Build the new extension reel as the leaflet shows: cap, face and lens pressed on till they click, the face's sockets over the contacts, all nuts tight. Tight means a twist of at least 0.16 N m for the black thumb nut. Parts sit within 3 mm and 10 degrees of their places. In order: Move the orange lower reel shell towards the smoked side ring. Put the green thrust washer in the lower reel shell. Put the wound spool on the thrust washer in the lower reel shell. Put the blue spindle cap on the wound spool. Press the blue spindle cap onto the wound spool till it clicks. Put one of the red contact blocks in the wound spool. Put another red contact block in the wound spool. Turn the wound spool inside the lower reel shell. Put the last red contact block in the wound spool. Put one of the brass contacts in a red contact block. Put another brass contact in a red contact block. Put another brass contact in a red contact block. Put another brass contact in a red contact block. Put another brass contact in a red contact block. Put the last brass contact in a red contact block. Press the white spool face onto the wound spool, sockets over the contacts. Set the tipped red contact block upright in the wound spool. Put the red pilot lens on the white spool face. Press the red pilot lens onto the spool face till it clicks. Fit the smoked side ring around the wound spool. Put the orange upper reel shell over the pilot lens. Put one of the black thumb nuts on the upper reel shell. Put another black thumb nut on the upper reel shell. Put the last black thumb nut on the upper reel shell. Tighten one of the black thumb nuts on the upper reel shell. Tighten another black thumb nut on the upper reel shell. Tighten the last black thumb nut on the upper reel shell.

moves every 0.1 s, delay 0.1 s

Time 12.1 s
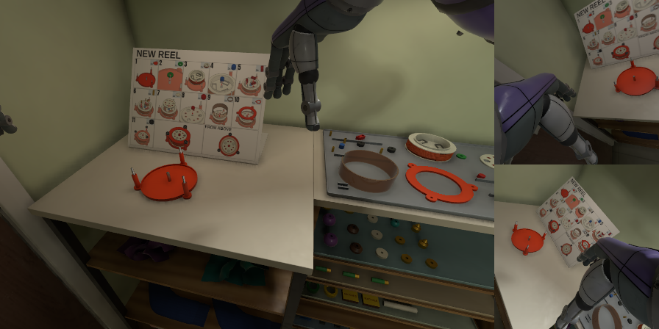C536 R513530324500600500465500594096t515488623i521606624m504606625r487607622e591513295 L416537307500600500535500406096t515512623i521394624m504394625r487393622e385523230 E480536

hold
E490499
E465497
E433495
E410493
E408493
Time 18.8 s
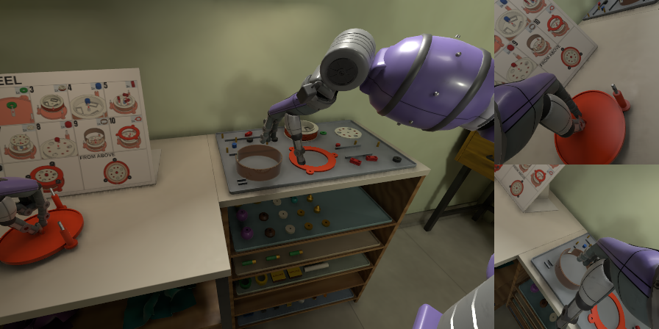C534 R518564359500600500441500581096t515488623i521606624m504606625r487607622e597532304 L395586324500600499478499402000t515463624i516445625m506456569r490459561e411543233 E454534

L516456503500497500500t501490497i502510496m500500497r500499497e496479497
Re500503501 L532465506500494500500m500500497r500499497e495484495
L547478509500491500500m500500497
L554491511500490500500m500500497r500499499
L559498512500490499500
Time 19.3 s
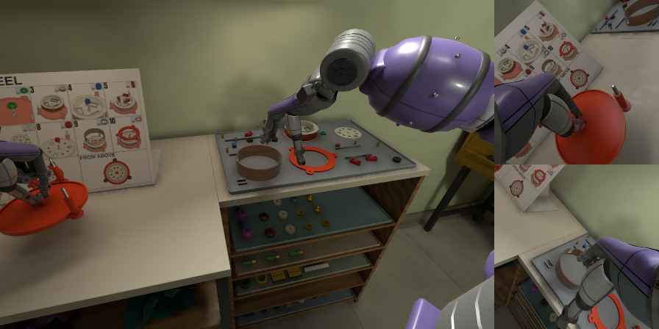C534 R518564359500600500441500581096t515488623i521606624m504606625r487607622e597533305 L409570327499600500488500401000t515463624i517445625m506456565r490458557e410537232 E454534

L558501511500489499500
L560504511500489499500
L558506512500489500500e517498518
L559509512501489500500e521498522
L557510511500489500500e524498522
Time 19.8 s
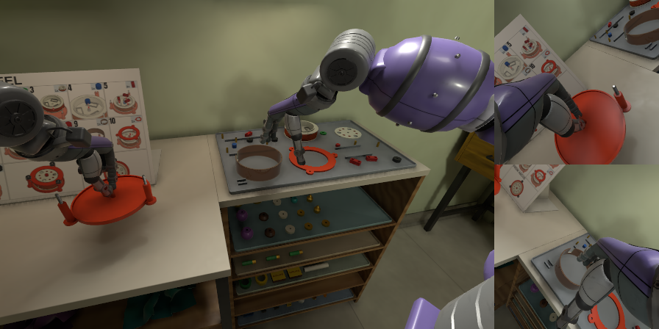C534 R518564359500600500441500581096t515488623i521606624m504606625r487607622e597533305 L438571333500600500507500400000t515463624i517445625m506456563r490458556e417537240 E454534

L550514510500491499500e523495520
L540518508500493500500e521490518
L522525505500496500500e511494508
L508527501e504503503
R500500500 L500519500
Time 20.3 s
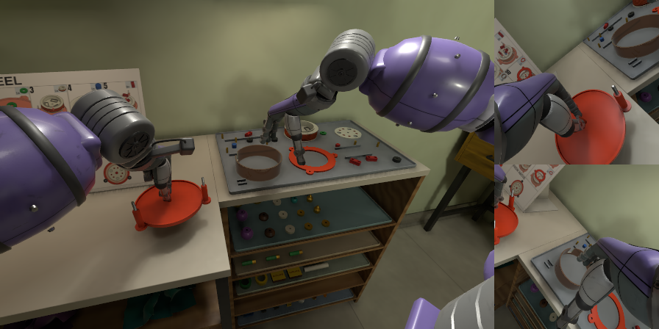C534 R518564359500600500441500581096t515488623i521606624m504606625r487607622e597533305 L458581337500600500519500402000t515463624i517445625m506456563r490458556e425535247 E454534

hold
hold
hold
L498507499502501500500
L498515499503502501500
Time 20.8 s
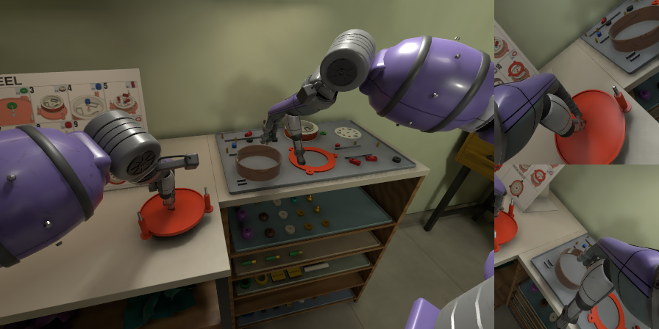C534 R518564359500600500441500581096t515488623i521606624m504606625r487607622e597533305 L458585337500600500519500402000t515463624i517445625m506456563r490458556e425537246 E454534

L498515499502502501500
L500509500
hold
Lt502489497i501509497m500499499r500499499
hold
